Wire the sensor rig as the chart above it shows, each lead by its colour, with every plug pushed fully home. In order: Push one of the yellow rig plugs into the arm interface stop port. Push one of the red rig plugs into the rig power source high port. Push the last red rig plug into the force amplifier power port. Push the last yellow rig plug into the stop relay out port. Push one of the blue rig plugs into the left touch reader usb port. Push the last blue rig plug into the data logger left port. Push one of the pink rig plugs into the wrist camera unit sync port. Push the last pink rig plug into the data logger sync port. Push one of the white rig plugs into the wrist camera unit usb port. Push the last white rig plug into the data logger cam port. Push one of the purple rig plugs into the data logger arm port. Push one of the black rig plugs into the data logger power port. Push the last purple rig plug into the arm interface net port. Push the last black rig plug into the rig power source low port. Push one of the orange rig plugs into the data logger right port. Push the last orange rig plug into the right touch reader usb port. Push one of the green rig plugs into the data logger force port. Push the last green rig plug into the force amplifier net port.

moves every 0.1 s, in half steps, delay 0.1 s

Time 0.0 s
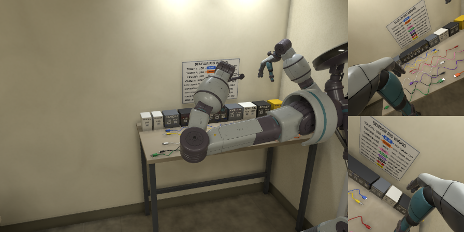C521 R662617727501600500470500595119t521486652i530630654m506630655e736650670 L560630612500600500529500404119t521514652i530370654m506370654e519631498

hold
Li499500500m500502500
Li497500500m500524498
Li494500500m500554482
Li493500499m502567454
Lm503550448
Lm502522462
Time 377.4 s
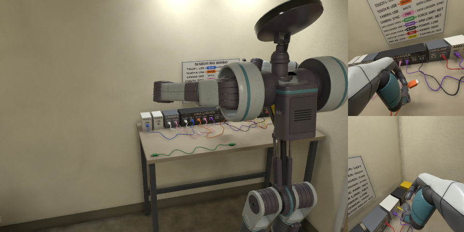C521 R635626712480582553587490549004t524541633i526576635m509554593e729604634 L585679684522596515557499418000t524453633i528434635m509444579e485606605

L388498507500464500500e459494465
L388500507500466500500e462496465
L390506505499466502500t501494497e465500467
L390502508500466503500i501506496e469498468
L388504507499464502500i502507496e471498470
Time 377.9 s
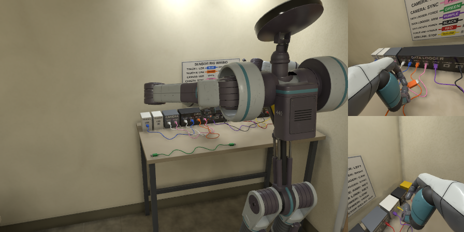C521 R635626712480582553587490549004t524541633i526576635m509554593e729604634 L556679686517596521580499439000t524453633i528434635m509444579e475605595

L388506507499464502500t501493496e472500471
L388506507499464502500t501495498i501505497e475498473
L388504507502466501500t500494497i500506496e478498473
L390502508502466501500t500497498i500504497e480498475
L390504505499466502500i501504498m500500501e481500479
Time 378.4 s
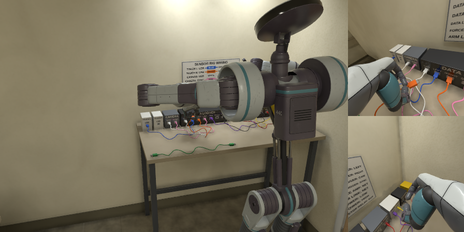C521 R635626712480582553587490549004t524541633i526576635m509554593e729604634 L527680689509596525594499467000t524453633i528434635m509444579e467605587

L391504507499466502500t501496498e486500483
L390504508500464503500e487498484
L390504508502464501500e492498488
L394516506500466500500e495504490
L398524505500468500500e498510496
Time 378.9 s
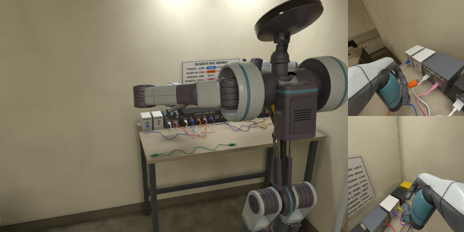C521 R635626712480582553587490548004t524541633i526576635m509554593e729604634 L498681691501597526600500498000t524454633i528434635m509444579e463604582

L414536505500472503500e503516500
L431544504500478503500t501495498i501505498e507520504
L451540505500486503500t501494497i501506497m500500499
L465530504502490501500t501493497
L482520500t501492496i501507496
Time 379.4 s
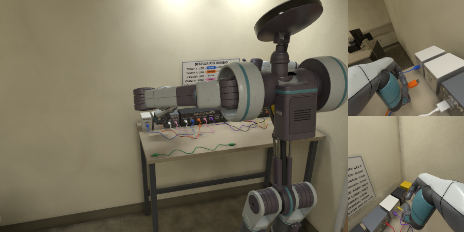C521 R635626712480582553587490549004t524541633i526576635m509554593e729604634 L477690692495597525598500520000t524454633i528434636m509444579e464608582

L496508499500498500500t500495497i500505497
Lt500496498i500504498
Lm500500501
L500502500
Lm500500502
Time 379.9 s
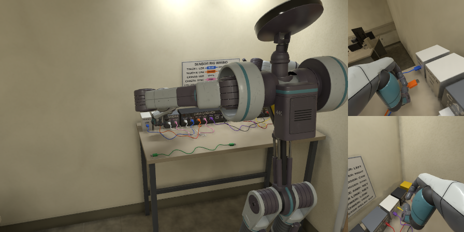C521 R635626712480582553587490548004t524541633i526576635m509554593e729604634 L474692692495597525597500523000t524453633i528434636m509444579e465609582

hold
hold
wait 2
L502508513493500505500
L503516524488500508500
L507522535484498510500
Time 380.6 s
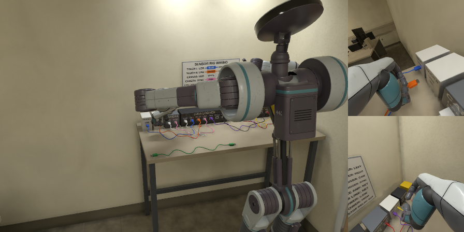C521 R635626712480582553587490549004t524541633i526576635m509554593e729604634 L474693693493597524597501523000t524453633i528434636m509444581e466610583

L504522535484498510500
L504514532488500508500t501495498m500500499
L499506523t501494497i501505497
L498500511499500502500t501495498m500500498
Lt501496498i501504498m500500499
